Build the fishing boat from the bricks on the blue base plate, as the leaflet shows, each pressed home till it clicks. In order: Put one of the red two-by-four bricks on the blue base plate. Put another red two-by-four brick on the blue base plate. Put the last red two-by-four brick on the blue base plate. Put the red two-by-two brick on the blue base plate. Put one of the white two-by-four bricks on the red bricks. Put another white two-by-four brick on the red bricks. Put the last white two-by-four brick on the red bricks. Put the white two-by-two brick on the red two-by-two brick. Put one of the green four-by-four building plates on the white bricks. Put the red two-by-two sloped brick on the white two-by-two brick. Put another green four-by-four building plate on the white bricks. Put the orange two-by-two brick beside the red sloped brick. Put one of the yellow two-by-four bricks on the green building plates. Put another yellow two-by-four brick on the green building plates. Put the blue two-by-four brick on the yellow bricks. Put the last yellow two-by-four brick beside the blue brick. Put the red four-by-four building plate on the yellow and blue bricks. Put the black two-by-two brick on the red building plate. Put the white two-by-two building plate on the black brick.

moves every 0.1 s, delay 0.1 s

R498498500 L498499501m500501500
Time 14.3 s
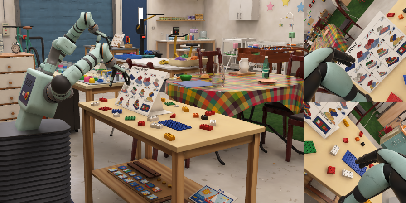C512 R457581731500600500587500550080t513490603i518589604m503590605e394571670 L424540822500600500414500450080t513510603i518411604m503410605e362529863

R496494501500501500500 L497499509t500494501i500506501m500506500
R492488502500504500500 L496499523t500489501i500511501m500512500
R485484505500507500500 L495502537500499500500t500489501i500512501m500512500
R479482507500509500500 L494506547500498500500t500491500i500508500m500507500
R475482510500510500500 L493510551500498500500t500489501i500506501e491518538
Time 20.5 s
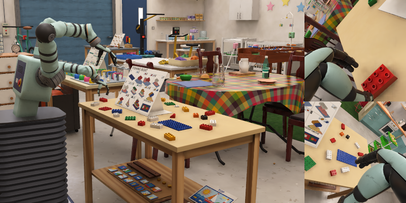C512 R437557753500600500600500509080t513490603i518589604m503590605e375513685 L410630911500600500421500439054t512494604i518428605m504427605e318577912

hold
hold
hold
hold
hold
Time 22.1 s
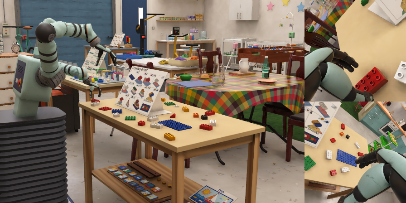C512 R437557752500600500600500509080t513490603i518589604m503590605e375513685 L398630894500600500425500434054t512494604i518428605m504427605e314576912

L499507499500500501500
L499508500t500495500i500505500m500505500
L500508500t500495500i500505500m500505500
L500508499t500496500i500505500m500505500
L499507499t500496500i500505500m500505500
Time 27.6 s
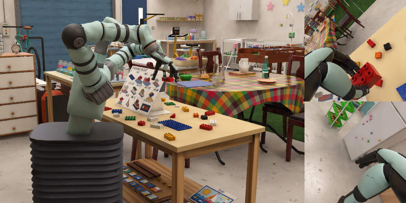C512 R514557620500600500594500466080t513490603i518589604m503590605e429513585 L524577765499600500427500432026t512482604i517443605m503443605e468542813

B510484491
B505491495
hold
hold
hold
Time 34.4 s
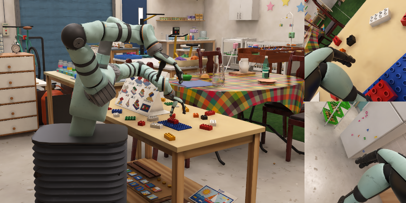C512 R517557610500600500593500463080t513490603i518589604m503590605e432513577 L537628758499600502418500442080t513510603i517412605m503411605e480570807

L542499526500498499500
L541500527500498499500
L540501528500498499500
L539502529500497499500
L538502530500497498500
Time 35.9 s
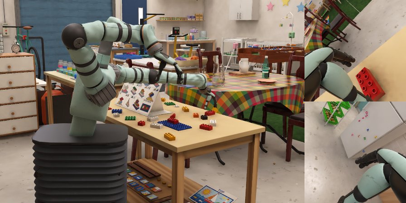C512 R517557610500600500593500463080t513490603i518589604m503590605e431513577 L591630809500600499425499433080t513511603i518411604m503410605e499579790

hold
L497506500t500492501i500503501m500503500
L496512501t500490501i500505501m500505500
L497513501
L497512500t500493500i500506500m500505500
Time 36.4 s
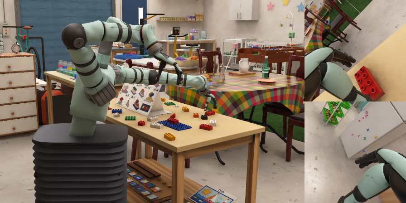C512 R517557610500600500593500463080t513490603i518589604m503590605e431513577 L591633809500600500425500433079t513504604i518414605m503413605e499580790

L498507500t499493500i500505500m500505500
L499503499t499493500i500505500m500505500
Lt500493500i500505500m500505500
L498500499t500493500i500505500m500505500
L498500500t500498500i500500501m500505500
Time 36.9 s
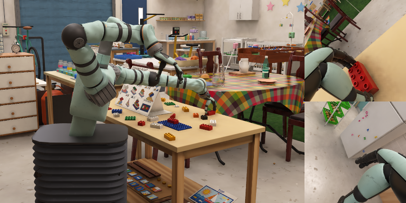C512 R517557610500600500593500463080t513490603i518589604m503590605e431513577 L591637810500600500425500433062t512495604i518421605m503420605e499582789

L499498500t500494500i500503500m500501500
L499487498t500486500i500509501m500503500
L498474495500501500500t501479498i500514500m500505500
L498472482500507499500t501478498i500514500m500507500e495486509
L498477469500514499500
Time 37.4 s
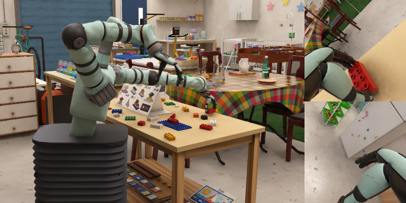C512 R517557610500600500593500463080t513490603i518589604m503590605e431513577 L591632809500600500425500434059t512493604i518422605m503421605e498580791

L498485462500518500500
L499491460500519501500
L497495459500519501500t502479497
L495496459500519500500
L491497460499519500500
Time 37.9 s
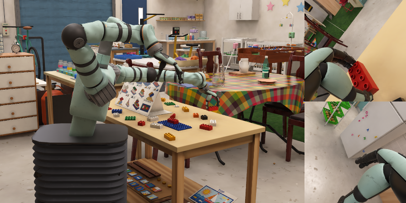C512 R517557610500600500593500463080t513490603i518589604m503590605e432513577 L590625789500600501408501461058t512493605i518423605m503422605e495577795

L486497462499519500500
L479498466499519500500
L472499470499519501500
L467499476500519501500
L463500481500518500500e479494517
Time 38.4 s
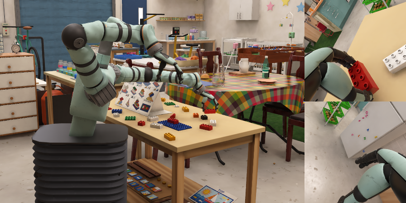C512 R517557610500600500593500463080t513490603i518589604m503590605e431513577 L581625769501600501400501496058t513493604i518422605m503421605e490577799

L461500484499519501500
L461499486499519501500
L461499487499519501500
L460499488499519501500
L460499488500519501500
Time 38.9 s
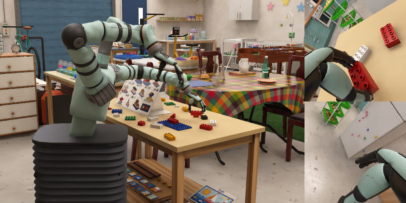C512 R517557610500600500593500463080t513490603i518589604m503590605e432513577 L561625760501600501405501531058t513493604i518422605m503421605e477573809

L460499489500519501500
L459499489499519501500
L459498489499519501500
L460499490500519501500
L461501490500518501500
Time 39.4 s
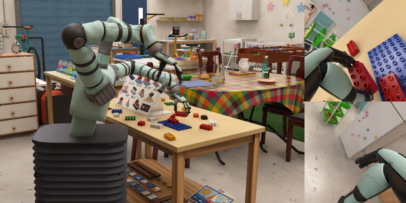C512 R517557610500600500593500463080t513490603i518589604m503590605e432513577 L539625754501600500422501562058t513493604i518422605m503421605e465567814

L464502491500517501500
L470503492500515501500
L482502495499509501500
hold
hold
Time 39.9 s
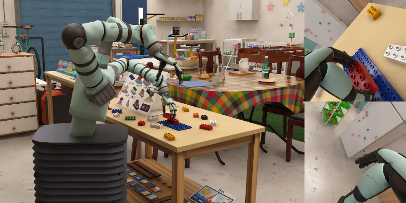C512 R517557610500600500593500463080t513490603i518589604m503590605e432513577 L523627750501600501441500581058t513493604i518422605m503421605e457563816

hold
L499502502501500499500
L499506504502499499500
L499508503502499499500
L499509501
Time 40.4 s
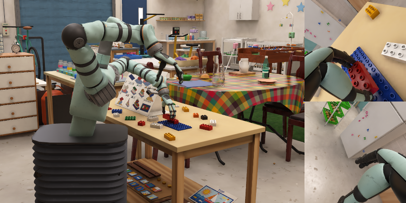C512 R517557610500600500593500463080t513490603i518589604m503590605e432513577 L522628750501600501442500581058t513493604i518422605m503421605e457563816

L500510501
L500509501
L500505500
L500502500
hold
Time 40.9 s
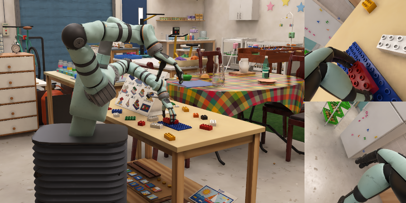C512 R517557610500600500593500463080t513490603i518589604m503590605e432513577 L523634751502600502441499581058t513493604i518422605m503421605e458566816

hold
hold
L499499500500500499500
hold
hold
L500500500
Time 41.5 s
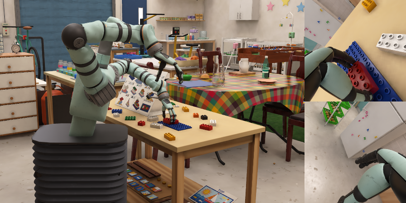C512 R517557610500600500593500463080t513490603i518589604m503590605e432513577 L523634751503600502441500581058t513493604i518422605m503421605e458566816

L500501500
L499501500
hold
hold
L499503500t502469494i499521499m501511499
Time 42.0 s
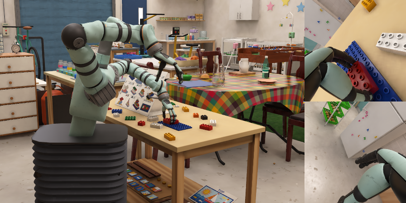C512 R517557610500600500593500463080t513490603i518589604m503590605e432513577 L523635751503600502441500581058t513493604i518422605m503421605e458567816

L499505500t503461489i499528497m501514498
L499508500t503460489
L499511500t503458487i499529496m500515498
L499514500
L499516501
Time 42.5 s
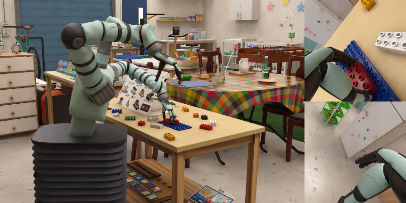C512 R516557610500600500593500463080t513490603i518589604m503590605e432513577 L523636751503600502441500581057t512493604i517423605m503423605e458568816

L499514501
hold
hold
L499509502t504467493i500521499m500511500
L499506502t501488499i500507500m500504500
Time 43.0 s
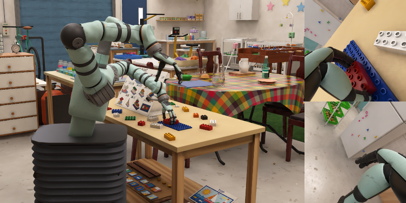C512 R516557610500600500593500463080t513490603i518589604m503590605e432513577 L523637751504600501441501581057t511493604i517424605m503423604e458569816

L500503501t500501500i500499500m501500500
L499500501t500501500m500499500
L499498501t499502500i500499500m500498500
L499497501t499502500i500498500m500498500
L499496500t500506499i500495500m500495500
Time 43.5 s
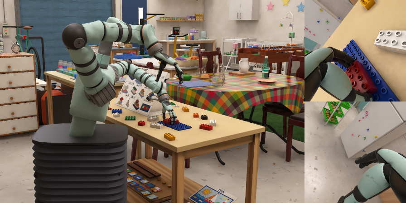C512 R517557610500600500593500463080t513490603i518589604m503590605e432513577 L523637751503600502441500581063t511496604i517421604m503421604e458568816

Lt501511500i500491500m500490501
L499497499t502513499i500493500
L499495500i501495499
L499486500i501498500
L502478498500499500500
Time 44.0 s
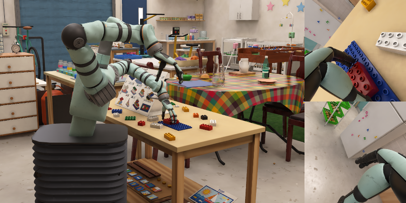C512 R517557610500600500593500463080t513490603i518589604m503590605e432513577 L523635752503600502441500581080t512510603i517412604m503411605e458567816

L515480491500498500500
L530486485500496500500
L539494482499495501500e536520489
L542499481499495501500
L543499481500495500500
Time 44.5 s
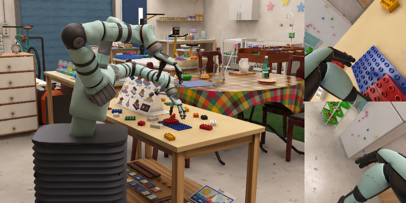C512 R517557610500600500593500463080t513490603i518589604m503590605e432513577 L537628745501600501437499577080t513511603i518411604m503411605e468570813

L542497482500495499500
L542497482500494499500
L542499481499494500500
L541500480499495500500
L539502481500495499500
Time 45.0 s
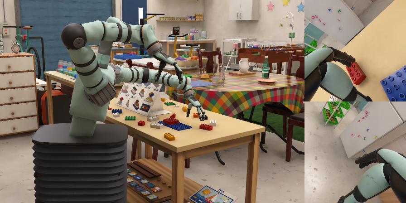C512 R517557610500600500593500463080t513490603i518589604m503590605e432513577 L561628735499600500429499571080t513511603i518411604m503411605e488579801

L531505484500496499500
L522507488500497499500
L511504494
hold
hold
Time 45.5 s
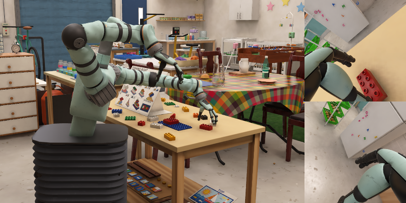C512 R517557610500600500593500463080t513490603i518589604m503590605e431513577 L574630728499600500426499567080t513511603i518411604m503411605e499583789

hold
hold
hold
L499505502t500489502i500505501m500505500
L498510504499499499500
L498512503t500491501i500506501m500505500
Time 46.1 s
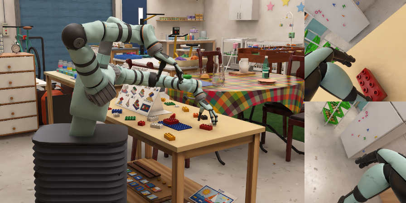C512 R517557610500600500593500463080t513490603i518589604m503590605e431513577 L574631729500600501426499567080t513509603i518412605m503412605e499584789

L499511502t500495500i500506500m500505500
L499507500t500496500m500505500
L499503499t500495500i500504500m500505500
L499501500t500495500i500505500m500505500
L499500500t500495500i500505500m500505500
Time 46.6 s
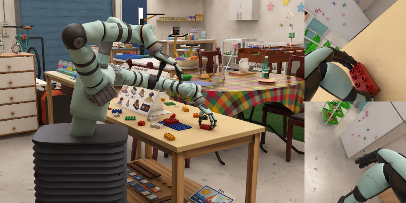C512 R517557610500600500593500463080t513490603i518589604m503590605e431513577 L573637730500600500425500566064t513497605i518421605m503420605e498587789

L499500500t499500500i500499500m500505500
L499498500t500497500i500502500m500501500
L499487500t501489500i500507501m500502500
L498473498t501481499i500512500m500505500
L496463488500496500500t501479498i499513500m500506499
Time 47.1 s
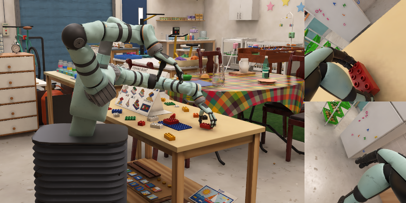C512 R517557610500600500593500463080t513490603i518589604m503590605e432513577 L573634730500600500425501566060t513495605i518423606m503423605e498586789

L494462475500492500500t501479498i499514500m500507500
L492474462500490500500
L491488452500489500500
L492495448500488500500
L493497447500488500500
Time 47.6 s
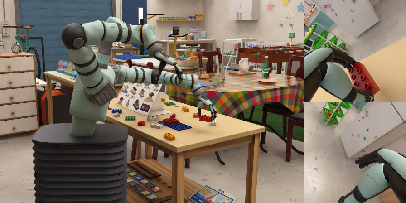C512 R517557610500600500593500463080t513490603i518589604m503590605e432513577 L570621714500600500416500555058t513494605i517424605m503423605e504578784

L493498447500489500500
L494499447500489500500
L493499447499488500500
L492500448499488499500
L490500449500489499500
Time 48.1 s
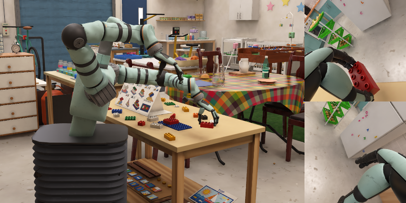C512 R517557610500600500593500463080t513490603i518589604m503590605e431513577 L567621681500600500405500532058t513494605i517424605m503423605e514577760

L489500451500489500500e505495448
L490501458500492500500
L492501468499495499500
L495500484
hold
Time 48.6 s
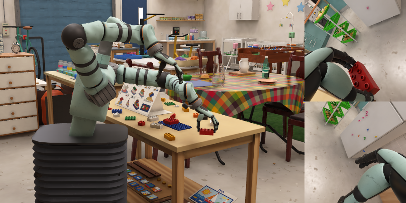C512 R517557609500600500593500463080t513490603i518589604m503590605e431513577 L563622658500600500402500518058t513494605i517424605m503423605e517576735

L499498501
hold
hold
B499499506
B498497516
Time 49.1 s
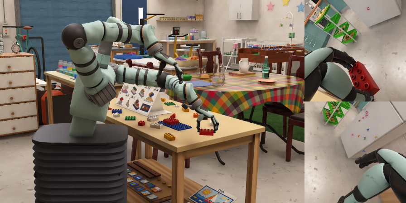C512 R517557610500600500593500464080t513490603i518589604m503590605e431513577 L563622658500600500402500518058t513494605i517424605m503423605e517576734

B497495527
B496493537
B495491547
B494489556
B493488563
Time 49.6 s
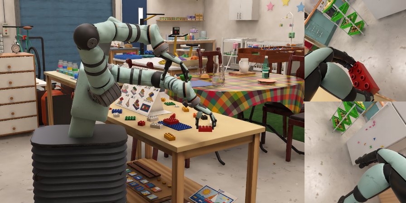C512 R523557618500600500597500475080t513490603i518589604m503590605e442513576 L563622672500600500400500506058t513494605i517424605m503423605e508576742

B493487569
L498498501 B492486573
B492485576
B492485577
B492485577
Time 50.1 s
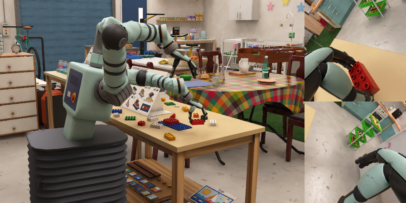C512 R534557643500600500600500504080t513490603i518589604m503590605e466513578 L556622706501600500403501476058t513494605i517424605m503423605e486576756

B492486573
B493487569
B493488563
B494489556
Lt500480498i500514500m501507499 B495491547
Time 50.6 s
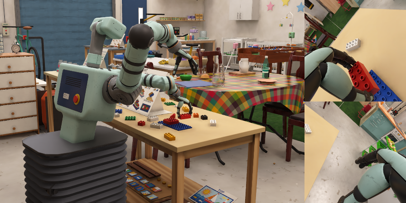C512 R537557667500600500595500530080t513490603i518589604m503590605e489513587 L542622733501600500412500452058t513494605i517424605m503423605e460576763

B496493537
B497495527
B498497516
hold
hold
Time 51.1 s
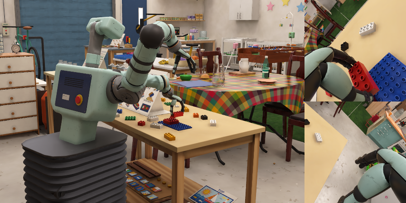C512 R537557676500600500591500541080t513490603i518589604m503590605e499513593 L534622743501600500418500442058t512494605i518424605m504423605e448576764

L500506498 B500500500
L501512497
L500508497500499501500
hold
hold
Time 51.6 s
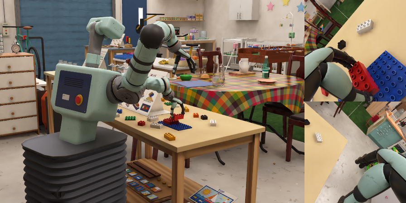C512 R537557676500600500591500541080t513490603i518589604m503590605e499513593 L535626742500600500419500442058t512494605i518424605m504423605e448578762

L498498500
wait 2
L498499500t502480498m499508500
hold
L498498501
hold
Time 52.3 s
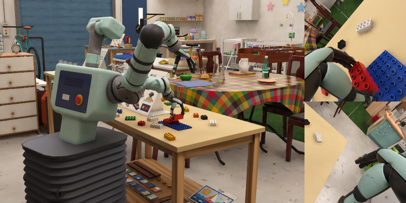C512 R537557676500600500591500541080t513490603i518589604m503590605e499513593 L535626742500600500419500442058t512494605i518424605m503423605e448578762

hold
hold
L497503500501501499500
L496507501502502499500
L497509501
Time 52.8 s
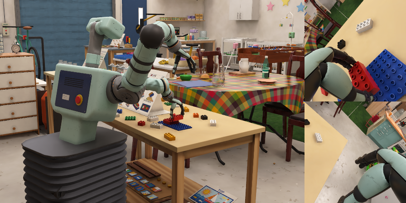C512 R537557676500600500591500541080t513490603i518589604m503590605e499513593 L534627743500600501418500442058t513494605i518424605m503423606e448578763

L498510500
L498509500
L498508501
L498505501
L498503501
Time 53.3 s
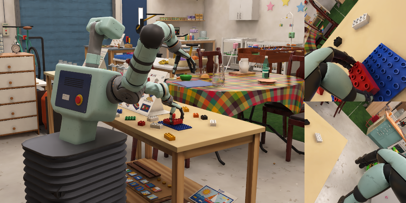C512 R537557676500600500591500541080t513490603i518589604m503590605e499513593 L534633743500600502418501443058t513494605i518424605m503423606e447582763

hold
hold
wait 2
L498498501499500500500
L498499501
hold
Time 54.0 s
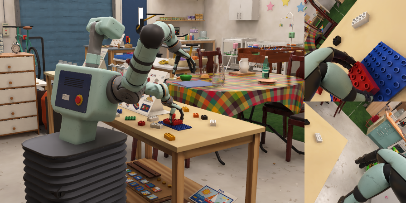C512 R537557676500600500591500541080t513490603i518589604m503590605e499513593 L533634744500600501418501443058t513494605i518424605m503423606e447583763

L499500500
L499501500
hold
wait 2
L499502500t502469495i499521499m501511499
L499505500t503460490i499527497m501514498
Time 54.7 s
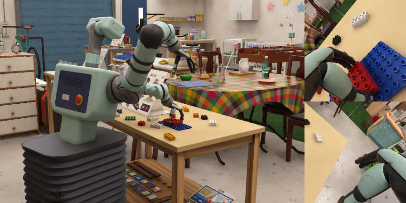C512 R536557676500600500591500541080t513490603i518589604m503590605e500513593 L533635744500600501418501443058t513494605i518424605m503423606e447583763

L498508500m501514498
L498511500t503459489i500528496m501515498
L499514500
L499516500
L499514500
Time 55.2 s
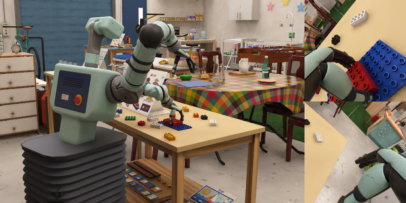C512 R536557676500600500591500541080t513490603i518589604m503590605e500513593 L534636744501600501418502443057t513494604i518425605m503424605e447584762

hold
hold
L498509500t501478498i500514500m500507500
L498506500t500499500i500500501m500500501
L498502500t500501500i500499500m500499500
L498499500t500501500i500499500m500499500
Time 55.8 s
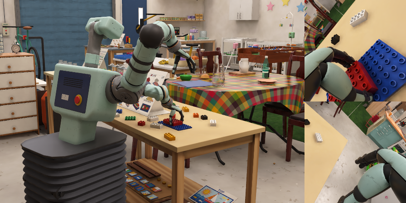C512 R536557676500600500591500541080t513490603i518589604m503590605e500513593 L534637744501600501418501443059t512495604i518423605m503423605e447585762

L498498500t500501500i500499500m500497500
L498497500t500502500i500498500m500497500
L498496500t500510499i500492500m500491500
L498496500t501511499i500493500m500490500
L499496500t501508500i500494499m500494500
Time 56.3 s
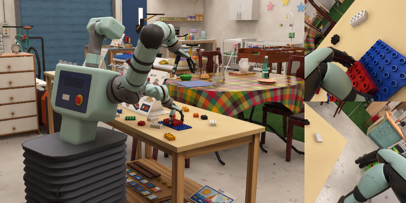C512 R537557676500600500591500541080t513490603i518589604m503590605e499513593 L534636744500600501418501443068t512500604i518419606m503419605e447584763

L499494500t500502501i500499500m500499500
L498486499500502500500t500499501i500502500m500503500
L495478499500505499500
L486479501500510500500e488489516
L477486502500515500500e480492523
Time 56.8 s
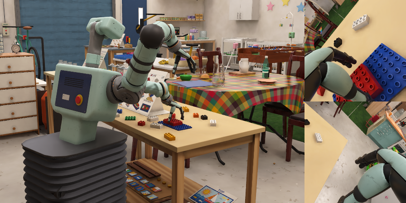C512 R537557676500600500591500541080t513490603i518589604m503590605e499513593 L533631743501600501416501446079t513507604i518416606m503415605e446581765

L472493501499517500500
L470497502499518501500
L471498502500518501500
L471499501500518500500
L471500501499518500500
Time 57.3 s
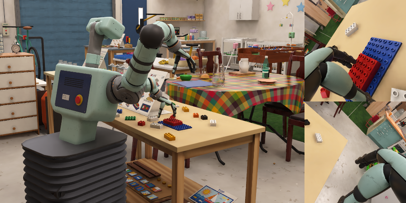C512 R536557676500600500591500541080t513490603i518589604m503590605e499513593 L520627744501600501404501472078t513506605i518416605m503415605e432580777

L470501502499518501500
L470501503500518501500
L470501503500518501500
L471501503499518501500
L471501504499518501500
